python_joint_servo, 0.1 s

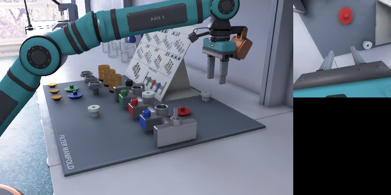R joints 19 36 44 0 99 -18, 937 -302 134, 0 0 -100, 1 100 0, 54. Base. Camera 410 -1029 391, 34 87 -35, 93 -37 -2
arm.servo_j([0.333, 0.634, 0.777, 0.003, 1.729, -0.320])
arm.gripper.move(0.054)
base.move(0.000, 0.000, 0.000)

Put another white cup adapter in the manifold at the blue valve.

arm.servo_j([0.319, 0.646, 0.745, 0.030, 1.732, -0.485])
